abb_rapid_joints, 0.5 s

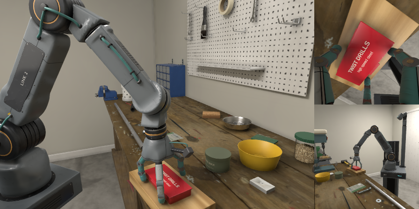R joints 74 26 116 -5 40 125, 199 -422 57, 7 -5 -100, -83 56 -9, 117, tips 0 -73 146, 53 34 147, -53 33 147. Torso joints 528. Camera -264 -652 421, 86 44 -25, 45 -89 -4
MoveAbsJ [73.6,25.8,115.8,-4.7,40.4,125.4], vmax, fine, tool0;
g_MoveTo 116.5;
Set_thumb [0.0,-73.1,146.4];
Set_index [53.1,33.5,147.3];
Set_middle [-53.2,33.4,147.2];
Set_torso [527.9];

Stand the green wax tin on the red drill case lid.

MoveAbsJ [73.5,24.5,115.0,-5.6,42.9,125.1], vmax, fine, tool0;
g_MoveTo 120.0;
Set_thumb [0.0,-68.1,146.4];
Set_index [58.7,34.7,147.0];
Set_middle [-58.4,34.5,147.0];
